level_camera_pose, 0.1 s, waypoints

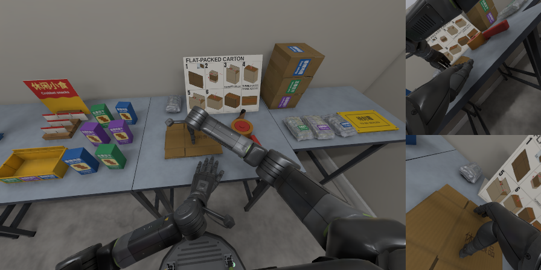R -47 551 494, 0 100 2, -12 -2 99, 96, tips 15 -11 123, 21 106 124, 4 109 125, -13 107 122, -28 104 102. L 30 588 242, 9 94 33, -25 34 -91, 28, tips 55 -104 74, 27 -141 100, 5 -153 102, -17 -143 101, -39 -121 88. Base. Head -6 46. Camera 1372, 1 75 66, 100 -1 0
R488638374500600502488498599096t500500500i500500500m500500500r500500500l500500500 L507647310509594533475534409028t500500500i500500500m500500500r500500500l500500500 B500500500 E500500

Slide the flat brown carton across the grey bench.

R489638372499600502489498599096t500499500m500496502 L508647309509594533475534409028t501500501i500498497m500501501r499496495l500498497 B453485499 E498500
